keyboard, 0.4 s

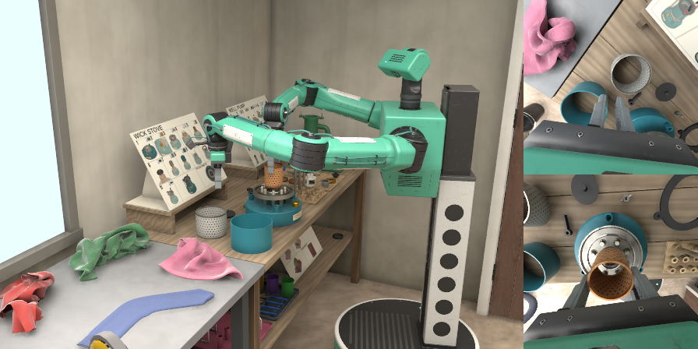R 46 590 1968, 0 100 -1, 30 0 95, 68. L -147 588 1769, -1 100 0, -9 0 100, 17. Base. Camera 1570, 0 30 95, 100 0 0

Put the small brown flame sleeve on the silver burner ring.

R> f2 s1 x10
